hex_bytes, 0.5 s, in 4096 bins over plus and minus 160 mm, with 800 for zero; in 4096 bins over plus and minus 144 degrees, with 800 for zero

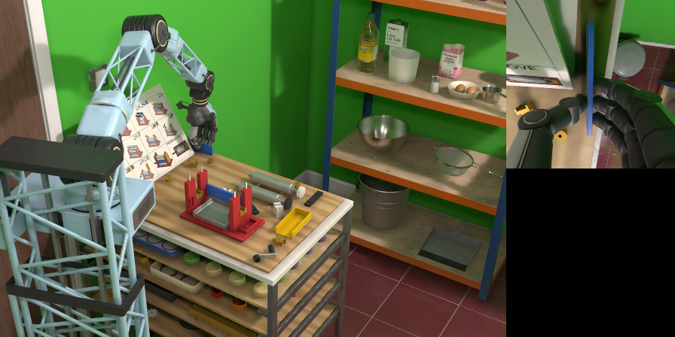R -207 1290 2377, -4 99 9, 51 -6 86, 3, tips 0 -15 176, 30 10 178, 0 11 178, -30 12 178. Base. Camera 1347, 0 51 86, 100 0 0

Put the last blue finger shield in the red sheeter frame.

83882454F800800800FFF800800800800800800800800800800800800800800800
